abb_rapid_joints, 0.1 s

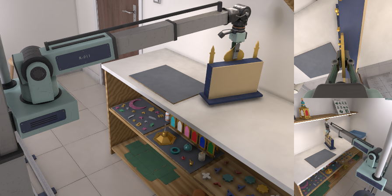R joints 11 96 265 265 0 -96 9, 1018 -190 243, 0 0 -100, -34 -94 -1, 6. Torso joints 692. Base. Camera -218 -1088 801, 52 70 -49, 81 -59 1
MoveAbsJ [11.2,96.4,264.9,265.0,0.3,-96.1,8.5], vmax, fine, tool0;
g_MoveTo 5.8;
Set_torso [692.2];
Set_base [0.0,0.0,0.0];

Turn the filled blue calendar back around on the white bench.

MoveAbsJ [11.3,96.7,268.0,268.2,-0.7,-96.3,19.8], vmax, fine, tool0;
g_MoveTo 0.0;
Set_base [0.0,0.2,0.0];
